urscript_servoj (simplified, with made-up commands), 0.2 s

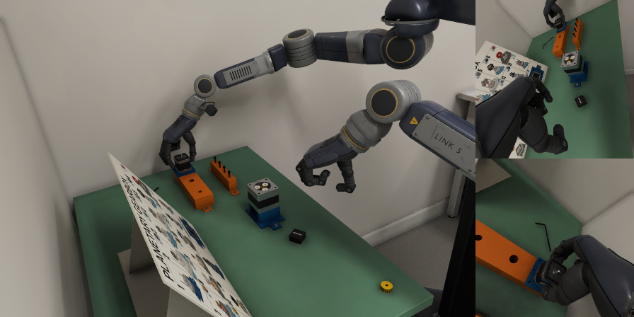R joints 62 84 -102 44 110 -42 -27, 605 -538 72, 0 0 -100, 100 1 0, 46, tips 15 16 124, 23 77 125, 6 77 125, -10 40 66, -21 39 60. L joints 20 70 -73 103 59 -76 21, 437 -56 171, 0 0 -100, -57 82 0, 27, tips 16 -18 107, 16 -76 108, 6 -44 74, -10 -40 66, -22 -39 60. Torso joints 560. Base. Camera 845 470 607, -34 -81 -47, -90 43 -9
right: servoj([1.0764, 1.4577, -1.7821, 0.7638, 1.9263, -0.7375, -0.4656])
right: rq_move(132)
right: set_thumb([0.015, 0.016, 0.124])
right: set_index([0.023, 0.077, 0.125])
right: set_middle([0.006, 0.077, 0.125])
right: set_ring([-0.010, 0.040, 0.066])
right: set_little([-0.021, 0.039, 0.060])
left: servoj([0.3490, 1.2139, -1.2737, 1.7962, 1.0356, -1.3190, 0.3677])
left: rq_move(183)
left: set_thumb([0.016, -0.018, 0.107])
left: set_index([0.016, -0.076, 0.108])
left: set_middle([0.006, -0.044, 0.074])
left: set_ring([-0.010, -0.040, 0.066])
left: set_little([-0.022, -0.039, 0.060])
set_torso([0.560])
set_base([0.000, 0.000, 0.0000])

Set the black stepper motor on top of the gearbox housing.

right: rq_move(153)
right: set_thumb([0.015, 0.020, 0.124])
right: set_index([0.023, 0.072, 0.125])
right: set_middle([0.006, 0.072, 0.125])
right: set_ring([-0.010, 0.040, 0.067])
left: set_little([-0.021, -0.039, 0.060])
set_base([0.000, 0.000, -0.0004])
